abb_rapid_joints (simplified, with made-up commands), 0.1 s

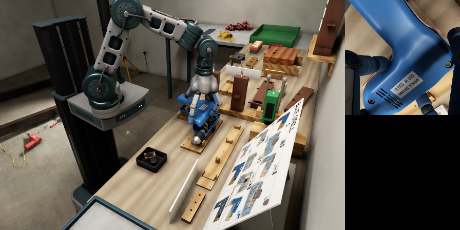R joints 36 -82 21 103 2 57 39, 466 171 108, 0 -2 -100, 100 9 0, 64, tips 0 -40 156, 98 0 156, 0 43 158, -98 0 155. Torso joints 575. Base. Camera 884 -537 624, -53 65 -55, 79 62 -3
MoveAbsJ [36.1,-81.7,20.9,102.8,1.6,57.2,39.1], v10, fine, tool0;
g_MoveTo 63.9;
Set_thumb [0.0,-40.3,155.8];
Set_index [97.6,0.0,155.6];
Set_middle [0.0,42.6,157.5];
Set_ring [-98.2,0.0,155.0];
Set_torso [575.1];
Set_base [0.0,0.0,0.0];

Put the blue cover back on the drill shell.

MoveAbsJ [34.1,-80.0,23.8,100.3,2.1,56.4,37.1], v200, fine, tool0;
g_MoveTo 49.0;
Set_thumb [0.0,-0.5,134.9];
Set_index [97.1,0.0,155.7];
Set_middle [0.0,-18.3,114.6];
Set_ring [-97.5,0.0,155.4];
